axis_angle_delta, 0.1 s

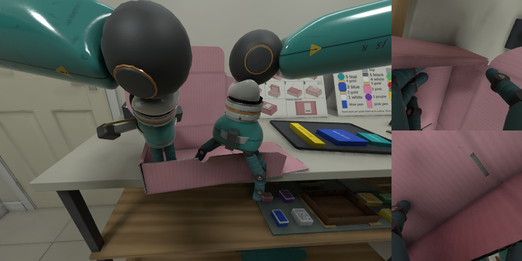R 438 -69 827, 5 7 -100, -47 -88 -9, 126, tips 0 -76 144, 12 69 146, -12 69 147. L 488 88 888, 65 21 -73, 65 35 67, 82, tips 0 51 146, 12 -48 147, -12 -50 147. Base. Head 0 25. Camera 198 0 1052, 91 0 -42, 0 -100 0

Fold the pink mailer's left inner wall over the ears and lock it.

right position: 0.0 -0.7 -1.2; rotation: -0.83 0.55 -0.10 3.9; gripper: 11.2; thumb: 0.0 1.8 0.6; index: 0.0 0.0 0.0; middle: 0.0 0.0 0.0
left position: -0.2 0.2 -0.4; rotation: 0.47 0.59 -0.65 1.1; gripper: 9.0; thumb: 0.0 0.0 0.0; index: 0.0 -1.2 -0.1; middle: 0.0 -0.1 0.0
base: 0.0 0.0 0.0
